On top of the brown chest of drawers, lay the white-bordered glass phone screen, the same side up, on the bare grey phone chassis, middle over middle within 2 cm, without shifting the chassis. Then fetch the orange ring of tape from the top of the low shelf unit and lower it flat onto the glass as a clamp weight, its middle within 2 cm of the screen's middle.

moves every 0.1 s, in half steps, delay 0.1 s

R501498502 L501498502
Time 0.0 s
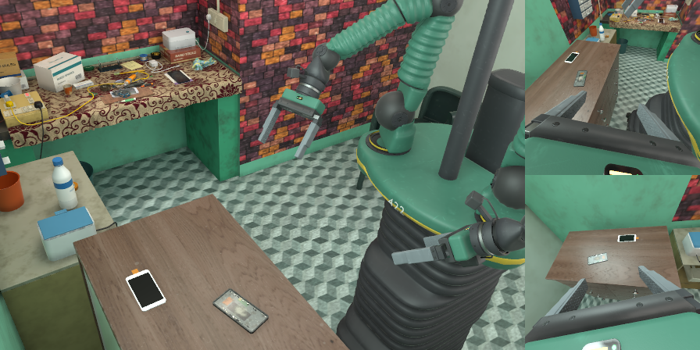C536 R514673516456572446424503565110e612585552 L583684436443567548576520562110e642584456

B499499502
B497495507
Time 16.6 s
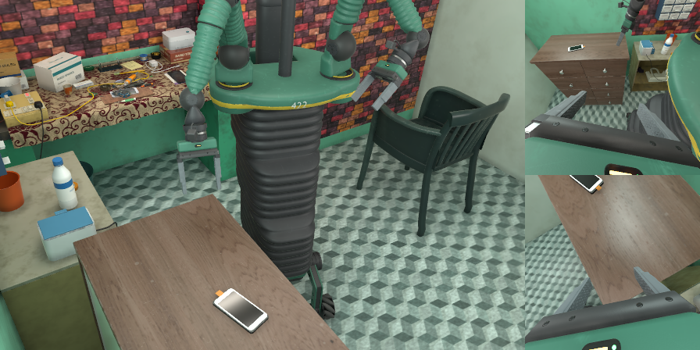C536 R460725538510592463403500475091e475598602 L586683603438567458462521590110e585584665

B493481472
B489473460
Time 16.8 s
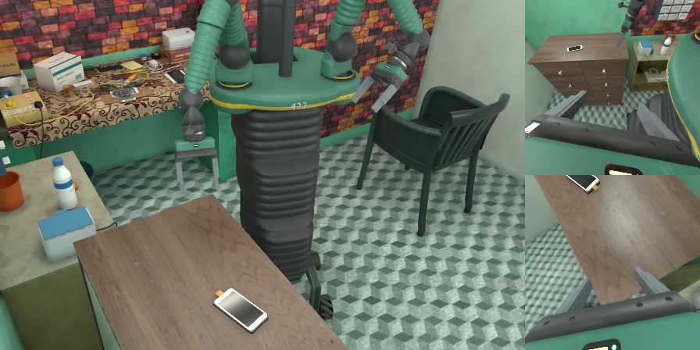C536 R456725538508593463403499477091e471598603 L584684601437566460464520591110e582584664

B485465450
B482459441
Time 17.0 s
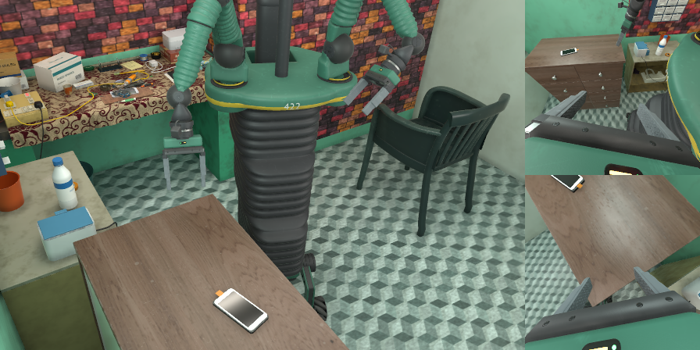C536 R443725543505593463401499483091e461599607 L575685598434566464469520593110e575584662

B480455434
B479453429
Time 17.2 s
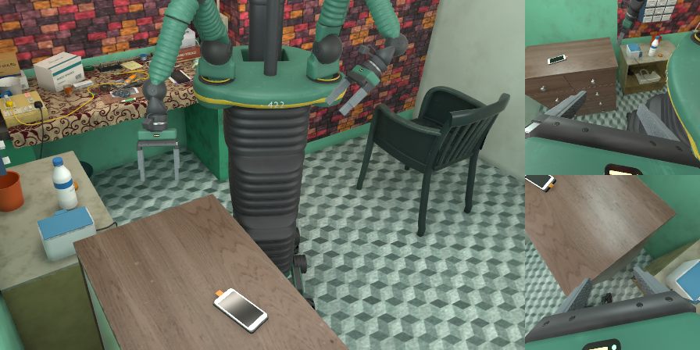C536 R420725553503593462400499492091e445599614 L556684596432566470478520595110e563584659

B477451425
B476450424
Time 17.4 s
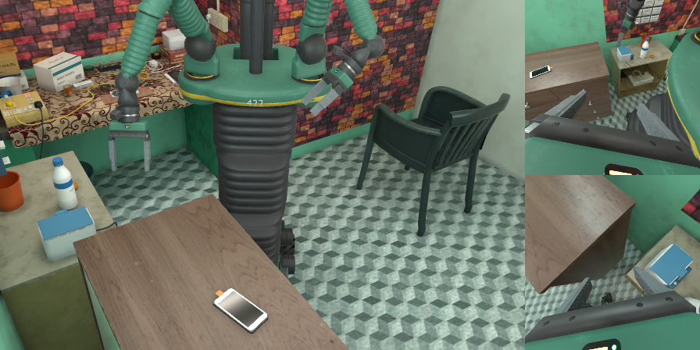C536 R395726567499593462400500503091e427599625 L535684594429567478489520597110e550584656

B477451426
B478453429
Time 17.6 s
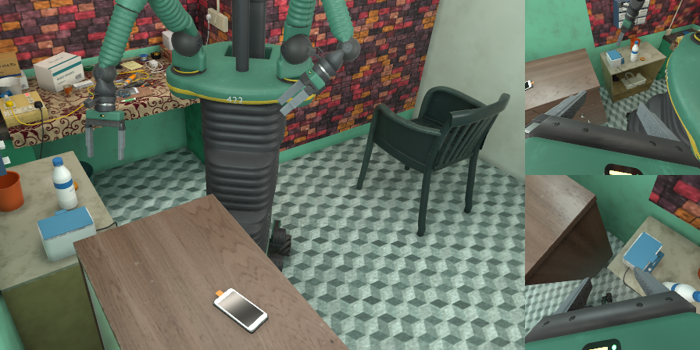C536 R372726584495593463401500515091e411598639 L513684595427567486500520598110e536584655

B480457435
B483461442
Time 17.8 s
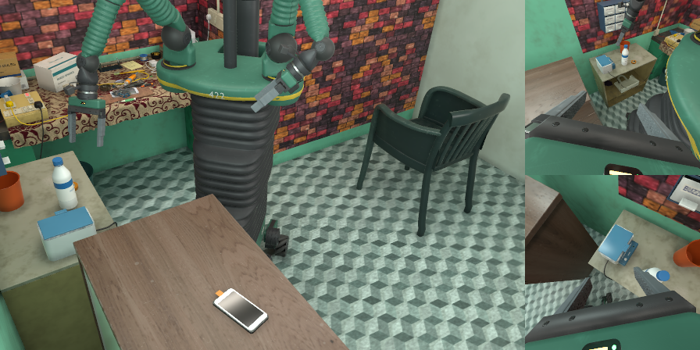C536 R351726604491593463403500525091e396598654 L493684600426567494511520597110e523584656

B486467451
B489474462
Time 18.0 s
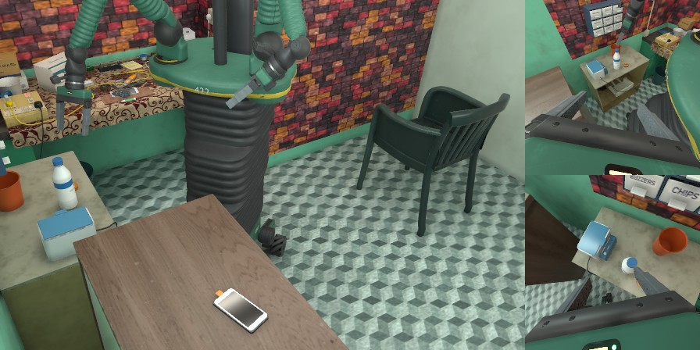C536 R332726626487593464407501536091e381598672 L473684606426567502522520595110e507584658

B492483474
B496491486
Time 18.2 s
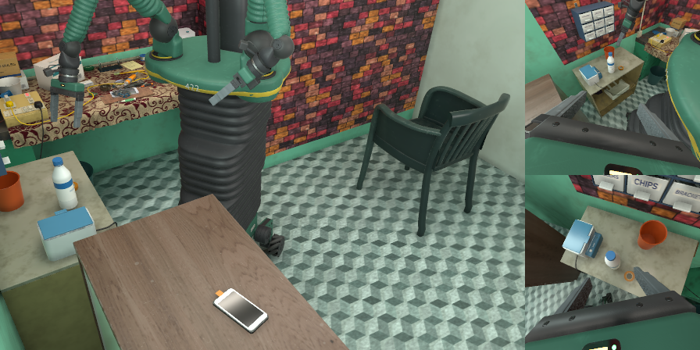C536 R326726635485593465408501540091e379598677 L465684609426567506526520594110e504584659

hold
hold
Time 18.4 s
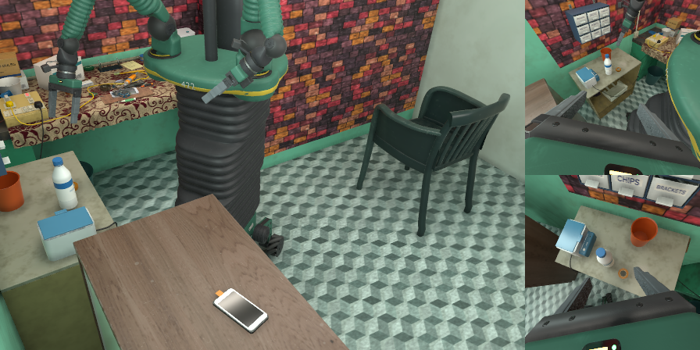C536 R323726640484593465409501542091e377598680 L462684611426567507528521594110e501584659

hold
hold
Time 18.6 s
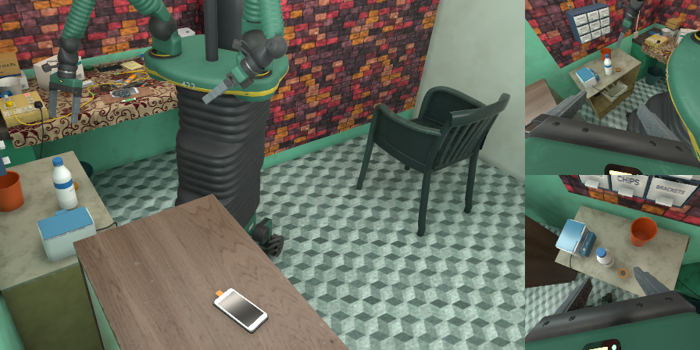C536 R324725639484593466409500542091e377598680 L463684609426567507528520594110e501584659

hold
hold
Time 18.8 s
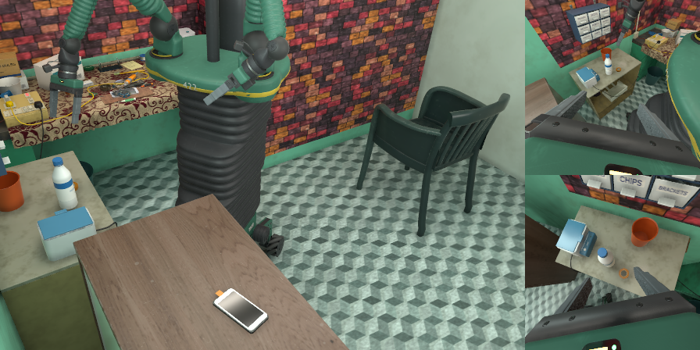C536 R324725639484593466409500542091e377598680 L463684609426566508528520594110e501584659

hold
hold
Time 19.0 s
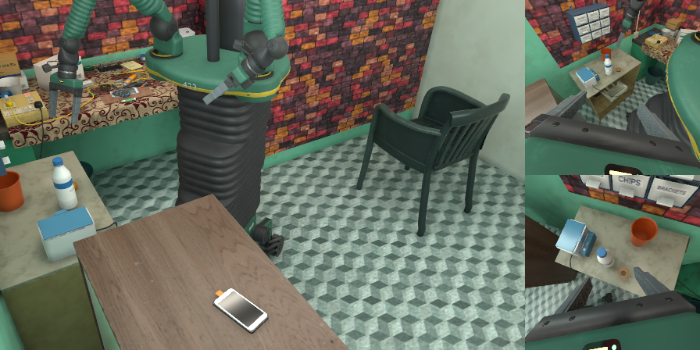C536 R323726640484593466409500542091e376598680 L463684610426567507528520594110e501584660

hold
hold
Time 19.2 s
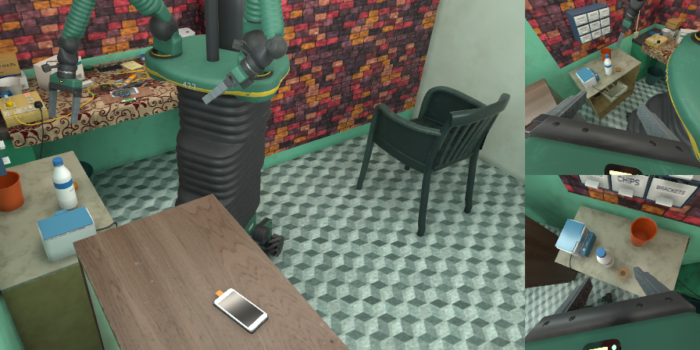C536 R323726640484593466409500542091e376598680 L462684610426567507528520594110e501584660

R499526502500498500519
R498558501500494500500
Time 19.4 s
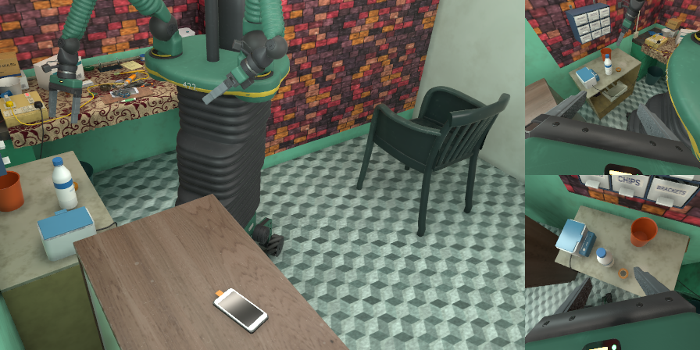C536 R323726639484593466409500542091e376598680 L463684610426567507528520594110e501584660

R494584500498492501500
R491596502498492501500
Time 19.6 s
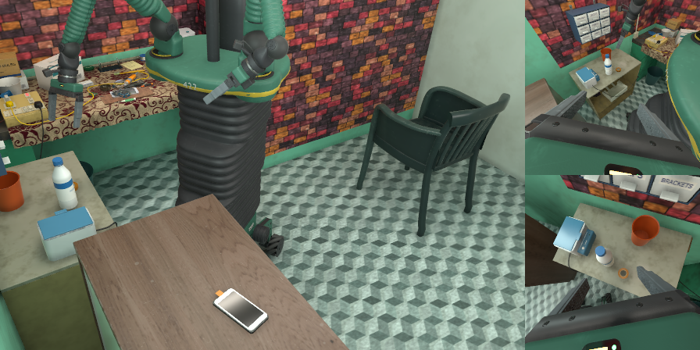C536 R323734639485593466408500539110e367605679 L463684610426567507528520594110e501584660

R491600504498492501500e430576482
R491600502498490501500
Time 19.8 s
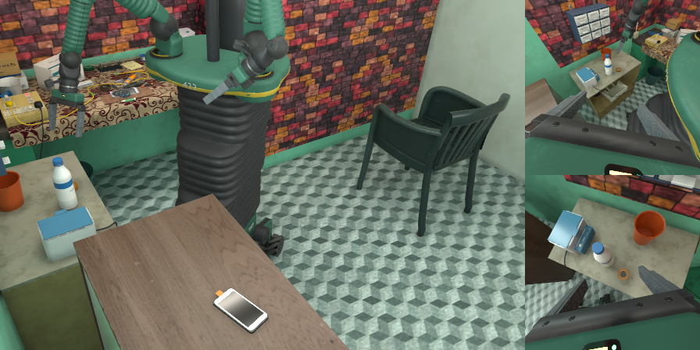C536 R322742639486593465407500537110e362609680 L463684610426567507528520594110e501584660

R492600500498490501500
R491600502498490501500
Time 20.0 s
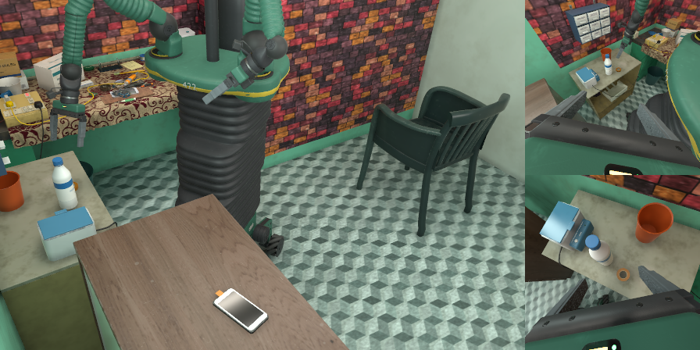C536 R321754639487592464406500534110e356617676 L462684610426567507528520594110e501584660

R489602501498490501500
R487602501497492503500
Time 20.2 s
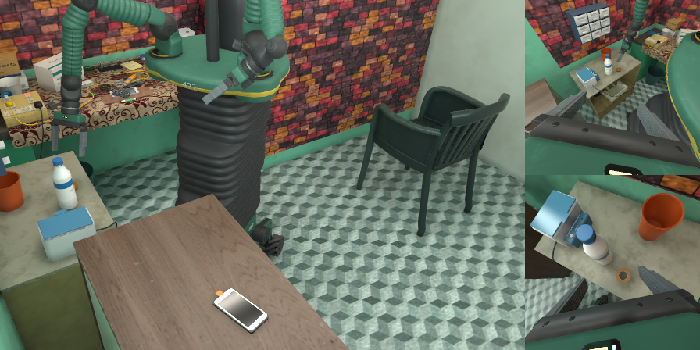C536 R320765639489592463405501530110e352627672 L463684610426567507528520594110e501584660

R485598500497492503500
R481592501498492501500
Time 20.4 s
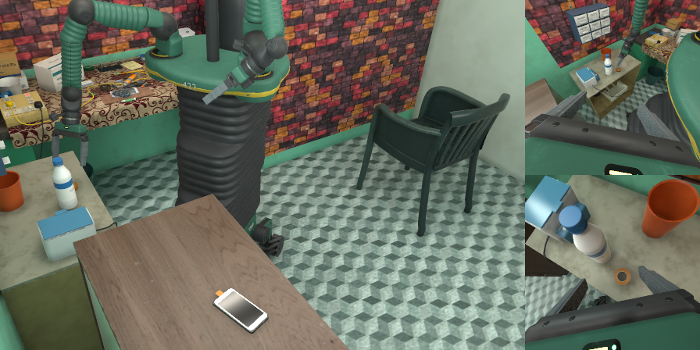C536 R319776639490592462404501527110e348638670 L463684610426567507528520594110e501584660

R477574502498494501500
R477550502
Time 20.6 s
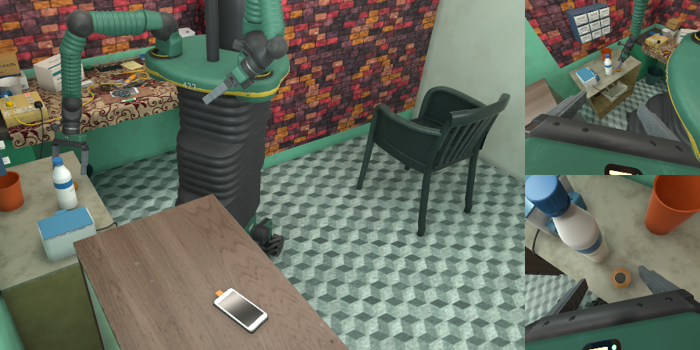C536 R317786639491592461403501524110e345649669 L463684610426567507528520594110e501584660

R485524502499498502500
hold
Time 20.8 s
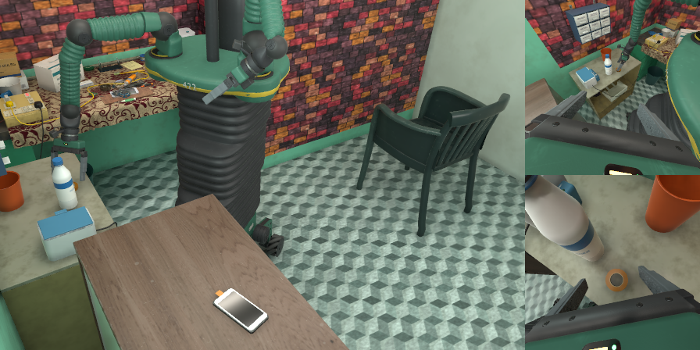C536 R314793639491591460403501523110e344655670 L462684610426567507528520594110e501584660

hold
hold
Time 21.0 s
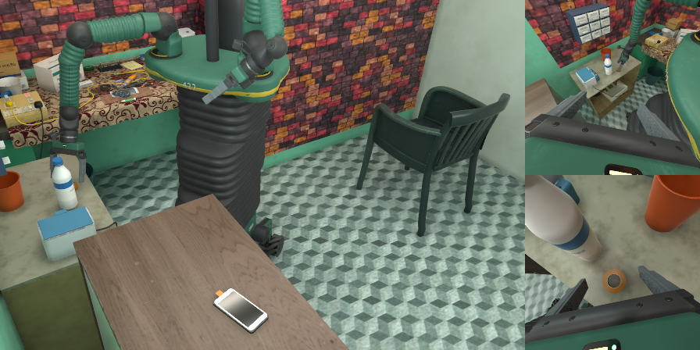C536 R313794639491591460403500522110e343657671 L462684610426567507528520594110e501584660

R502514501
R500532500
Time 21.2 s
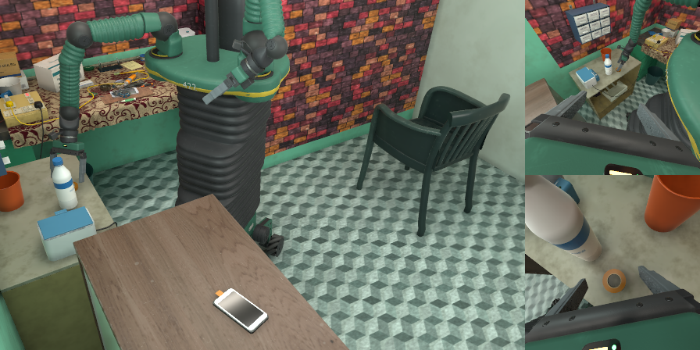C536 R314794639491591460403500522110e343657671 L463684610426567507528520594110e501584660

R500536500
R500530500
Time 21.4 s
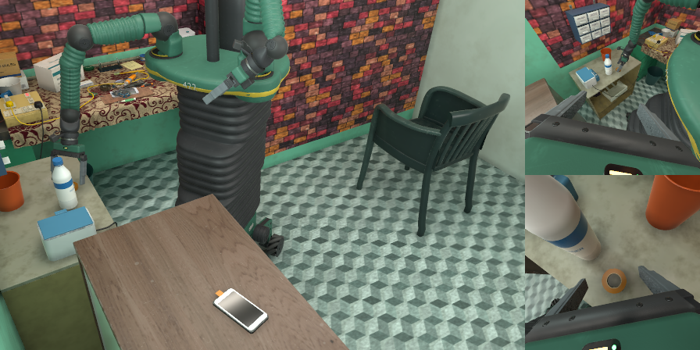C536 R313798639491591460403500522110e343662671 L463684610426567507528520594110e501584660

R500522500
R502516501
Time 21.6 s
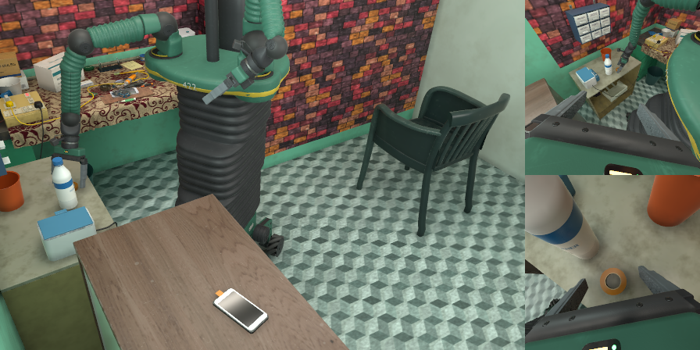C536 R313801639491591460403500522110e343664671 L462684610426567507528520594110e501584660

hold
R501500502
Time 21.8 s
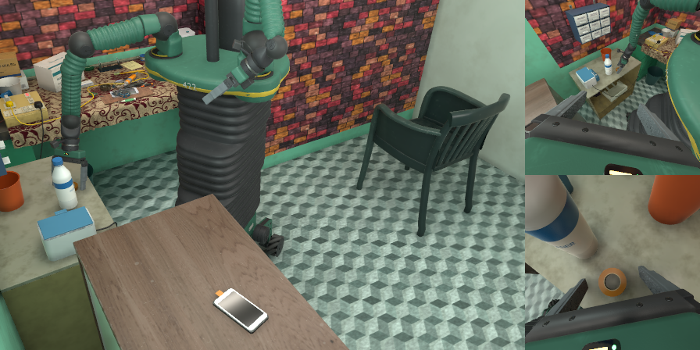C536 R313804639491591460403500522110e343667671 L463684610426567507528520594110e501584660

hold
hold
R502496501500500500460
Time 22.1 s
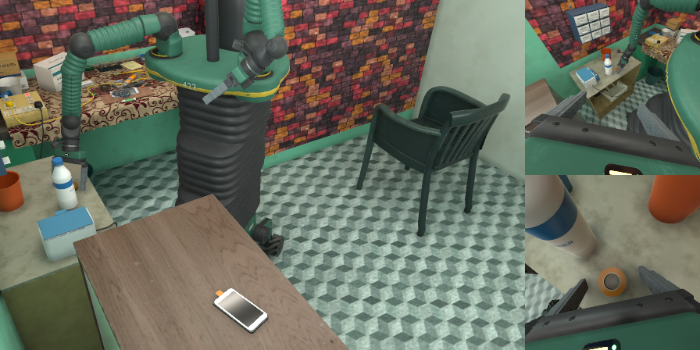C536 R313804639491591460403500522110e343667671 L463684610426567507528520594110e501584660

R502496501500500500460
R502496501500500500460
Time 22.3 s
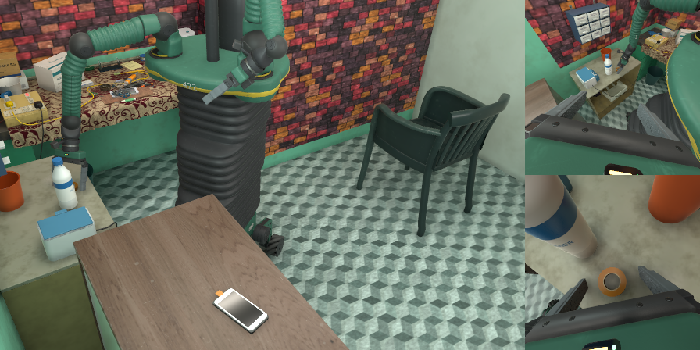C536 R313804639491591460403500522108e343667671 L463684610426567507528520594110e501584660

R502496501499500502460
R502496501499500502460
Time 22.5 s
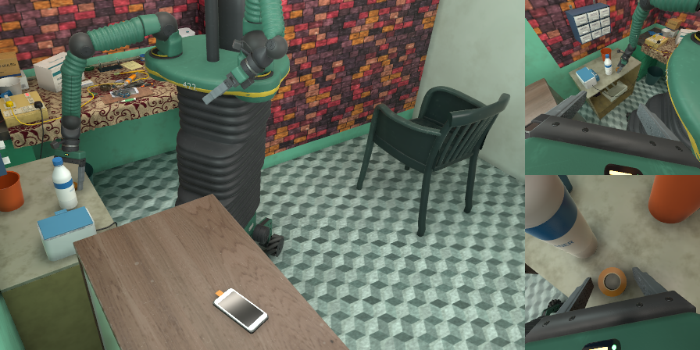C536 R313804639491591460403500522081e343667671 L463684610426567507528520594110e501584660

R502496501500500500490
R502494501500500500490
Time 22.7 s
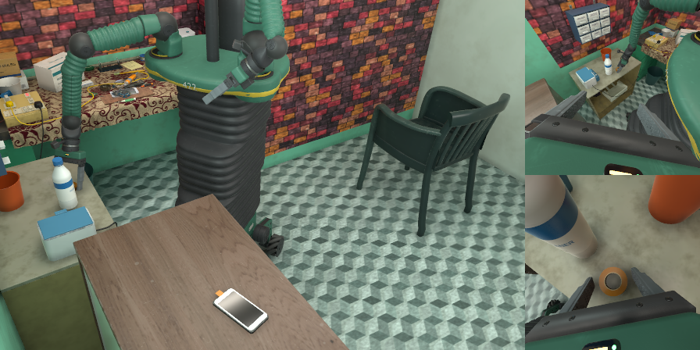C536 R313804639491591460403500522081e343667671 L463684610426567507528520594110e501584660

R502480501500500500490
R502462501
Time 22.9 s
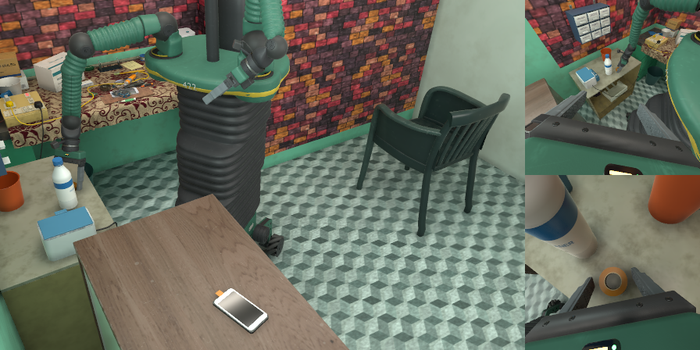C536 R313803639491591460403500522081e343665671 L462684610426567507528520594110e501584660

R502440501
R504422501500496500500
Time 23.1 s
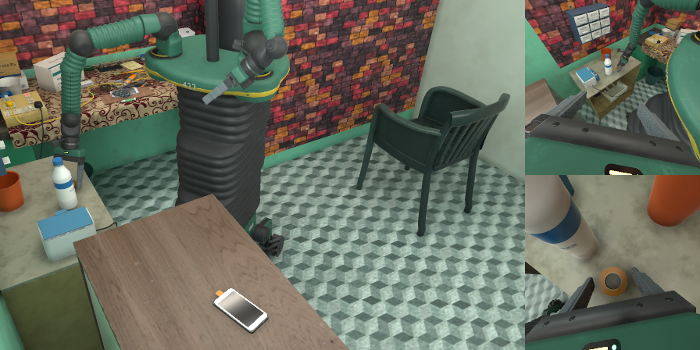C536 R313799639491591460403500522081e343660671 L462684610426567507528520594110e501584660

R504406501500494500500e508418500
R504396501501494498500e513408506
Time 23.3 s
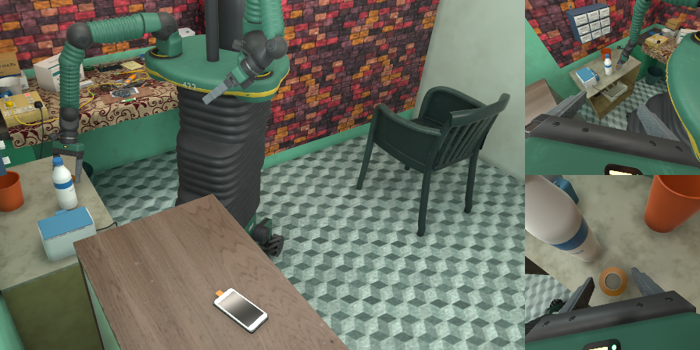C536 R313790639491591460402499521081e344651671 L462684610426567507528520594110e501584660

R504390501501492498500e518406509
R506390500501492498500e527406507
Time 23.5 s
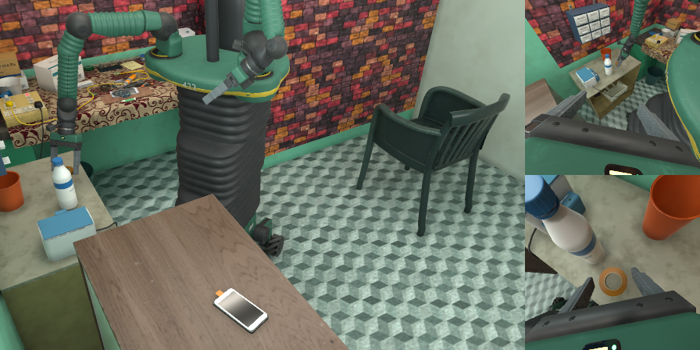C536 R313782639491591460402499520081e345646671 L462684610426567507528520594110e501584660

R516392496501492498500e536410503
R528394489500492500500e545414502
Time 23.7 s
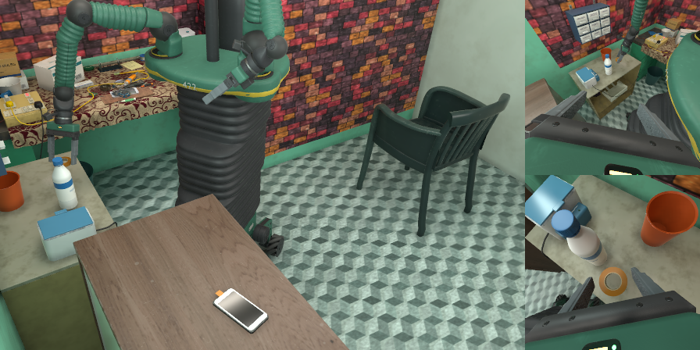C536 R314767639493591460401500516080e350630673 L462684610426567507528520594110e501584660

R543402478500492500500
R558412468501492498500
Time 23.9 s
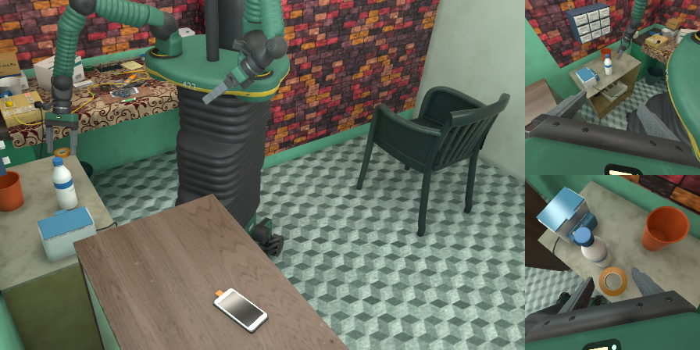C536 R316759638493591459401499514080e352626673 L462684610426567507528520594110e501584660

R571426459501492498500
R580440455501492498500
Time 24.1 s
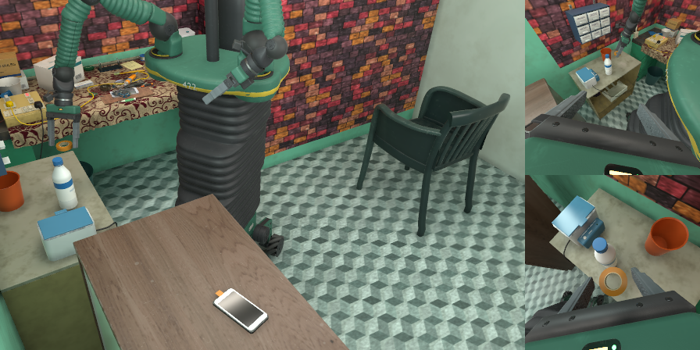C536 R321750634495591459401499512080e358617673 L462684610426567507528520594110e501584660

R588448451500492500500
R588452451500492500500
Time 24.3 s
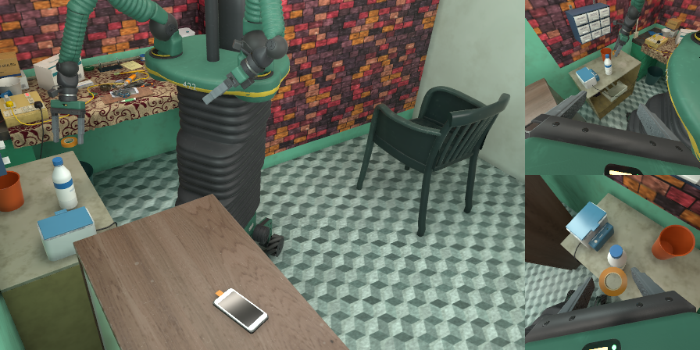C536 R332742628496591459400500508080e368609672 L463684610426567507528520594110e501584660

R589452451500492500500
R588452451501492498500
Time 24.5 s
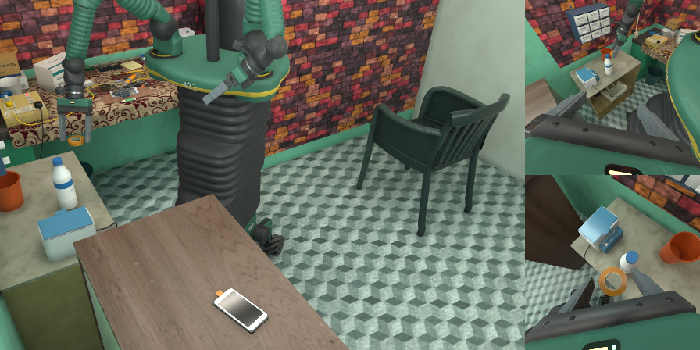C536 R339739624497591459400499506080e371607672 L463684610426567507528520594110e501584660

R586454450501492498500
R583458454500492500500
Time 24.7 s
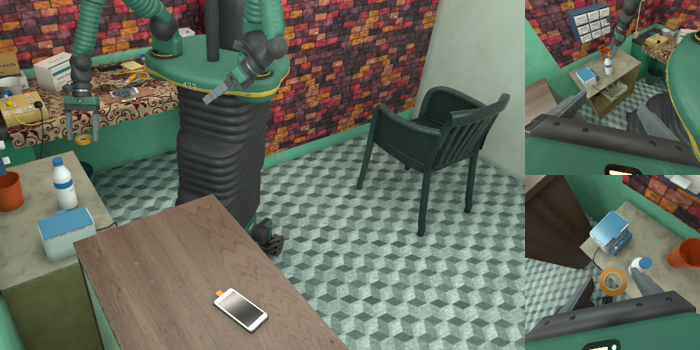C536 R348734619498591459400500504080e378603672 L463684610426567507528520594110e501584660

R568464462
R550470474
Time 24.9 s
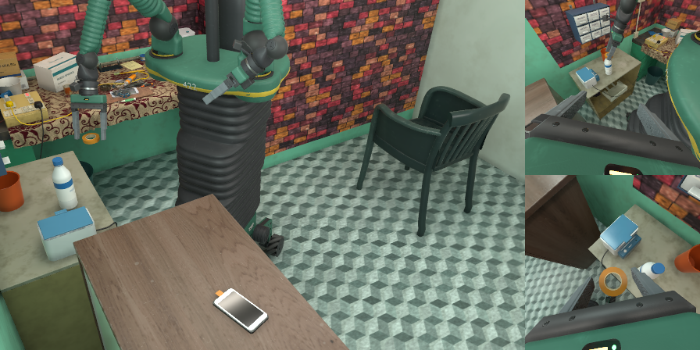C536 R356729613499591459400500501080e384600672 L463684610426567507528520594110e501584660

R526482486
R509494498501498498500
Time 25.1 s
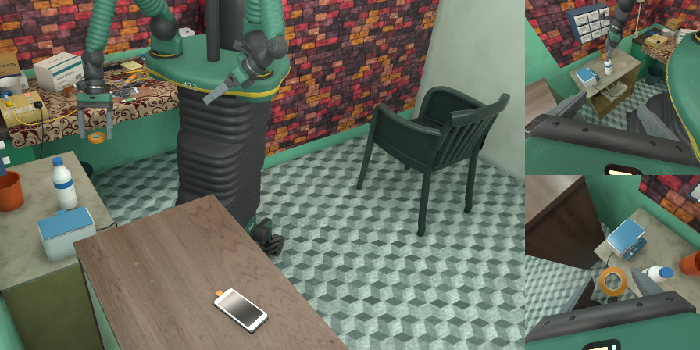C536 R363726610499591459400499500080e389598672 L463684610426567507528520594110e501584660

R499498502
hold
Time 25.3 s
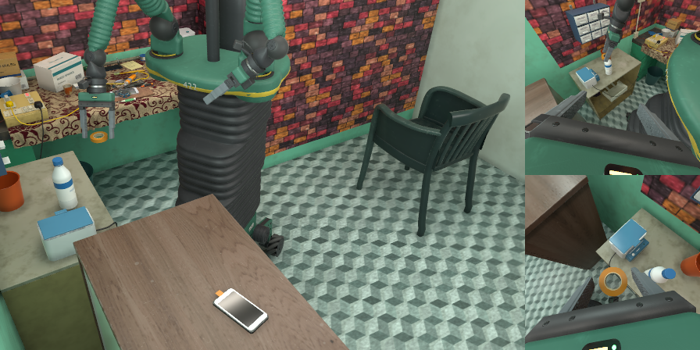C536 R364726609500591459400500500080e389598672 L463684610426567507528520594110e501584660

hold
hold
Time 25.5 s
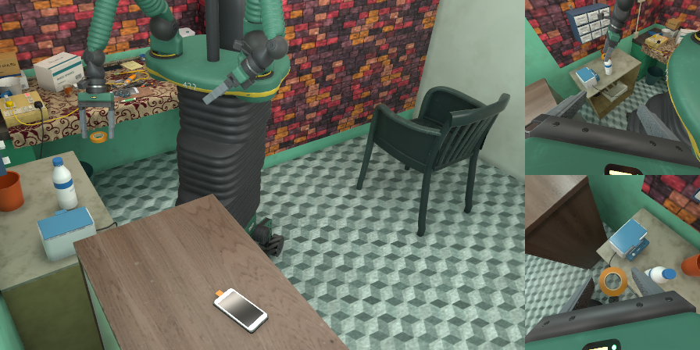C536 R363726609500591460400500500080e389598671 L463684610426567507528520594110e501584660

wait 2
R499498504
hold
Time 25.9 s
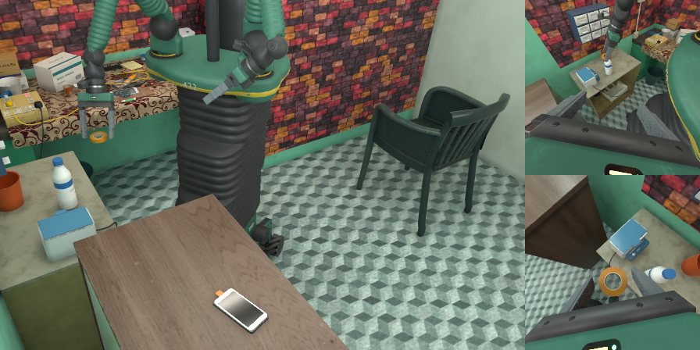C536 R363726609500591459400500499080e389598671 L463684610426567507528520594110e501584660

hold
hold
B500501500
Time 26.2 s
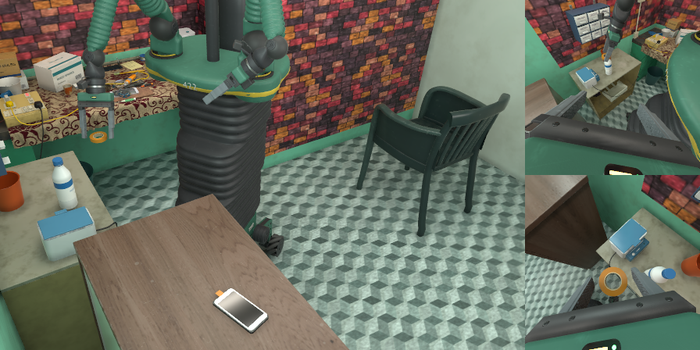C536 R363726610500591459400500499080e389598672 L463684610426567507528520594110e501584660

B501505499
B502510498
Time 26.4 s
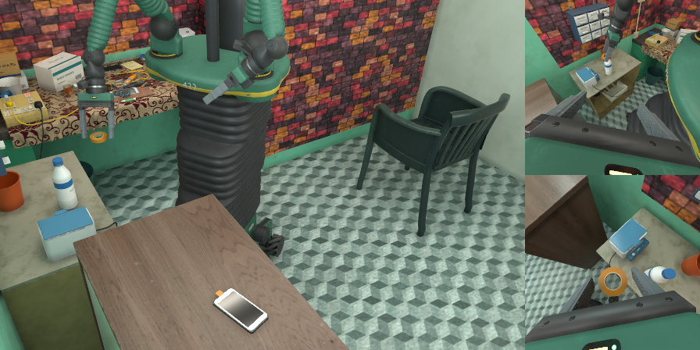C536 R363726610501591459400500500080e390598671 L463684610426567507528520594110e502584659

B504516497
B505522495
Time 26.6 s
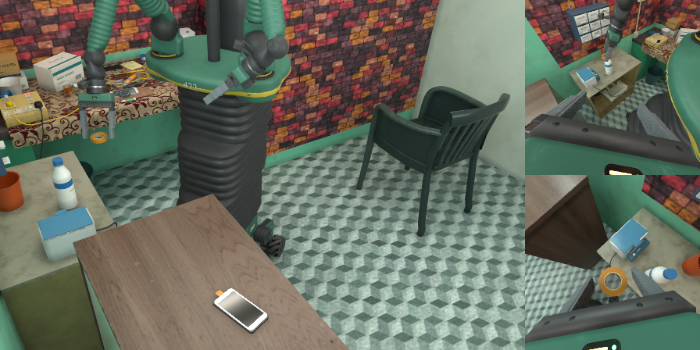C536 R364726609501591459400501500080e391598670 L464684609426567508528521594110e503584658

B506528494
R509496498499500502500 B507532494
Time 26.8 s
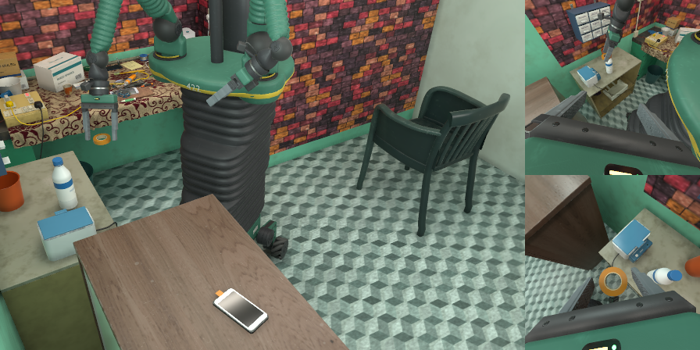C536 R368726606500591459400501501080e394598668 L467684605426567508529520593110e506584655

B508537493
B509542491
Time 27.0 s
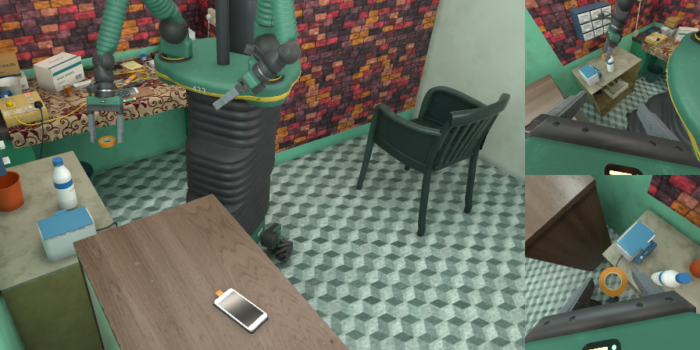C536 R374726602499591459400500502080e400598664 L473684600426567509530520593110e512584650

B510546490
B510550490
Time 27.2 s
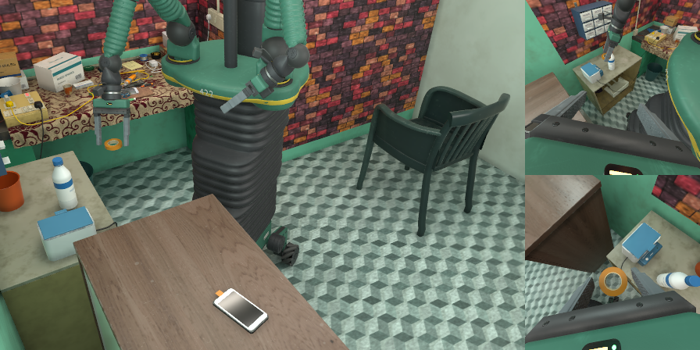C536 R382726596499591459400500504080e411598657 L481684592426567510531520593110e522584640

B511554489
B513558488
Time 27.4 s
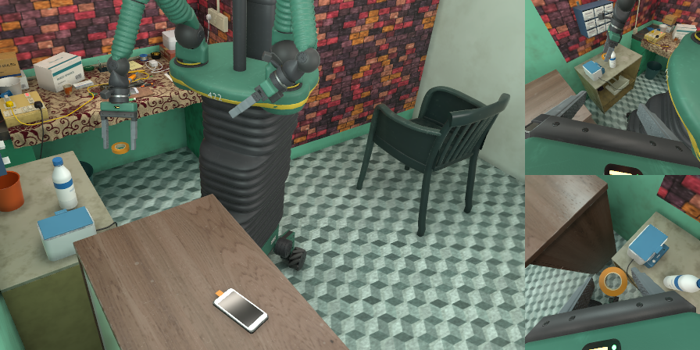C536 R388726592498591459400500505080e415598654 L487684587426567511533520592110e526584636

B514561488
B514563488
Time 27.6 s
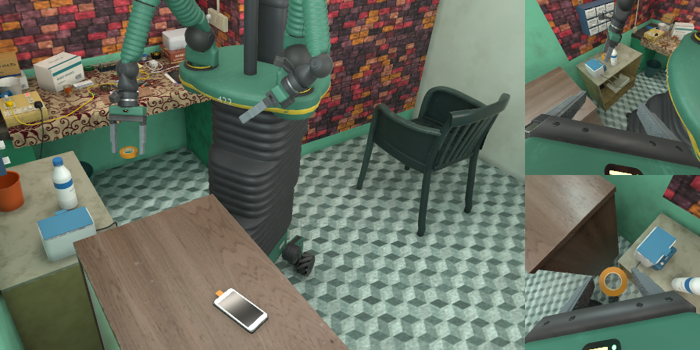C536 R396726585497591459400500507080e424598647 L496684578427567513534521592110e535584627

B514566487
B515568486
